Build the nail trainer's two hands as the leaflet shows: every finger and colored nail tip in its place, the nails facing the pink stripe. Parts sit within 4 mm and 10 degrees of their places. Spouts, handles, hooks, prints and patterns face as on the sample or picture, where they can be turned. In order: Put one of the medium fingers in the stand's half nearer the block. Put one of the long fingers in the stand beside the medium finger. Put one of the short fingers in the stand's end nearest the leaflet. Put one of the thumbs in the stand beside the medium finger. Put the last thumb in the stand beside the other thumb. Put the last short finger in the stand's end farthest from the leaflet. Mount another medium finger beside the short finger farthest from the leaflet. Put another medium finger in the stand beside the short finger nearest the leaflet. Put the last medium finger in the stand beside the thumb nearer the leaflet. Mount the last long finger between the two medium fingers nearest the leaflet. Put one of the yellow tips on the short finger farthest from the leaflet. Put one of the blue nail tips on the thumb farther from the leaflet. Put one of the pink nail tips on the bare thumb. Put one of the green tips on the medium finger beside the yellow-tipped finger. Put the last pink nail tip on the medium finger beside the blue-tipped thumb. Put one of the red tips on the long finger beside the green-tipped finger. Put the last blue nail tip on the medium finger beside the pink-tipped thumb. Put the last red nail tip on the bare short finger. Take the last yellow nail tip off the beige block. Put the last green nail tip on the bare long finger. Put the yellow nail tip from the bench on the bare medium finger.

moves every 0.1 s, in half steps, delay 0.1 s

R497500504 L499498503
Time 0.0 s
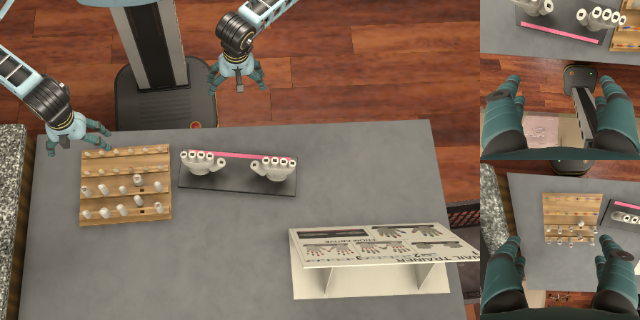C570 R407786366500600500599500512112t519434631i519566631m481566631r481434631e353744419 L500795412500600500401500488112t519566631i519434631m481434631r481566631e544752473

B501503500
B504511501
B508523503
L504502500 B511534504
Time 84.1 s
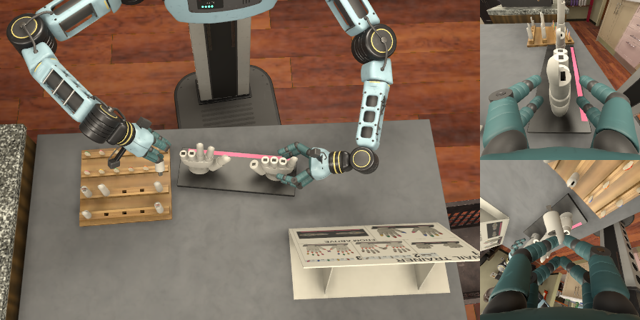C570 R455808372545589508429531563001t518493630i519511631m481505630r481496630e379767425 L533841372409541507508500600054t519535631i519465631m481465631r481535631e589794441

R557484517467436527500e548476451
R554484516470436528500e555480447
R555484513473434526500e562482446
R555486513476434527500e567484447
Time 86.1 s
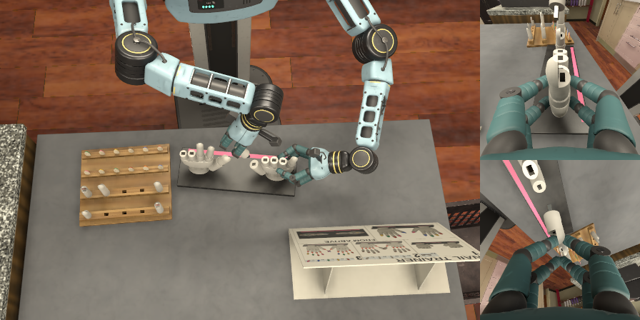C570 R498811375460591494471481406001t519493630i519511631m481505630r481496630e448751403 L532841372409541507508500600022t519518629i519480630m481481630r481518630e590794441

R511574503 Lr500463477
R502566504 Lt500476488i500539476m500539476
R499546503
R498530501 Lt500477489i500538477m500538477r500464478
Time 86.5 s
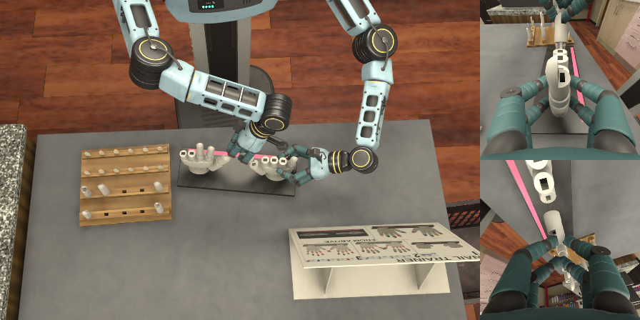C570 R500823375458590493477482404001t519493630i519511631m481505630r481496630e452757403 L532841372409541507508500600021t519518629i519481630m481481630r481518630e590794441

R498514501500500500500 L499500503
L499502503
L499504503
R497500504
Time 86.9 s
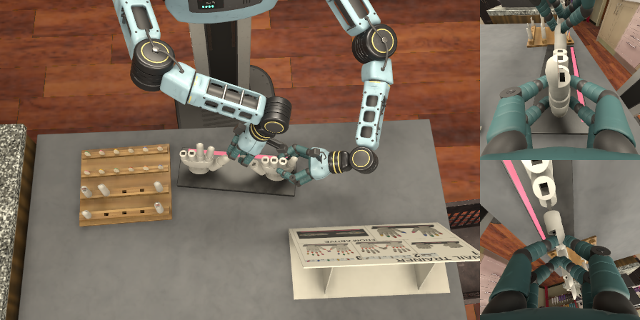C570 R500824375458590493477482404001t519493630i519511631m481505630r481496630e452758403 L532841372409540507508500600021t519518629i519481630m481481630r481518630e589794441

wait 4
Rt500525485i500457464
R497498499
hold
R497500499
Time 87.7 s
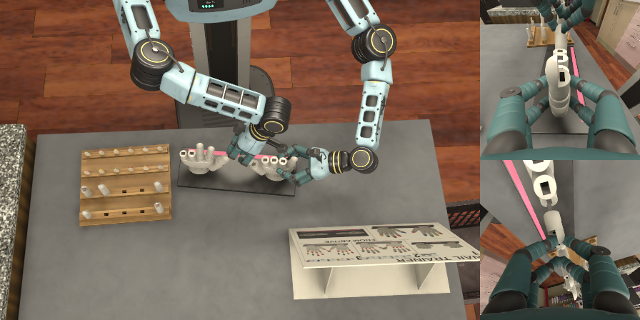C570 R500825375458590493477482404001t518493630i519511631m481505630r481496630e452758403 L532841372409540507508500600021t519518629i519481630m481481630r481518630e589794441

hold
hold
R502502499499500503500
R506504499501502506500
R508508498
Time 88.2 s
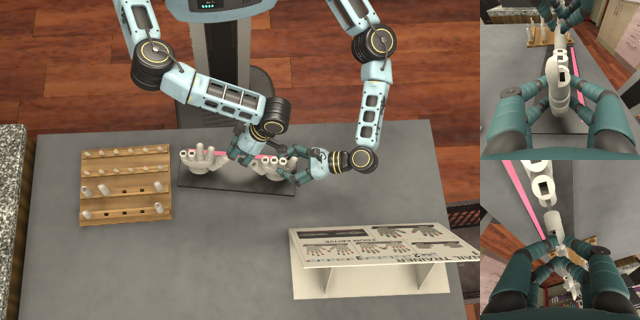C570 R500825375457590493477482404001t518493630i519511631m481505630r481496630e453758403 L532841372409540507508500600021t519518629i519481630m481481630r481518630e589794441

R507510501
R507512501
R505512502
R504510500
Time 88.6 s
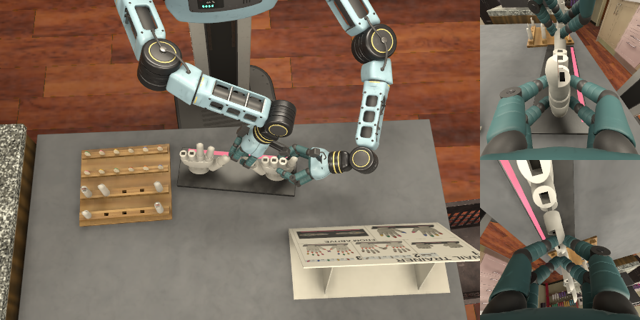C570 R501826375455589494476482405001t518493630i519511631m481505630r481496630e456760404 L532841372409540507508500600021t519518629i519481630m481481630r481518630e589794441

hold
hold
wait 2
R501506502
R504510503
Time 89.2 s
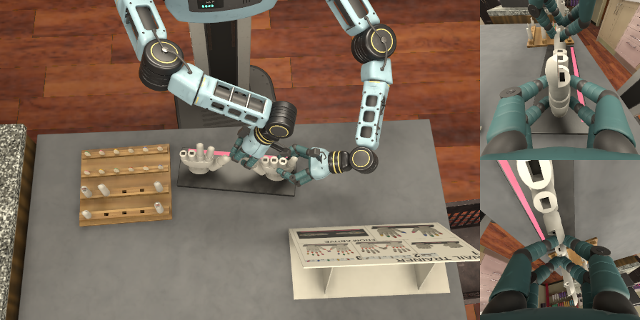C570 R502827375455589494476482405001t518493630i519511631m481505630r481496630e457761404 L532841372409540507508500600021t519518629i519481630m481481630r481518630e589794441

R505514502
R507516501
R507516501
R508516502
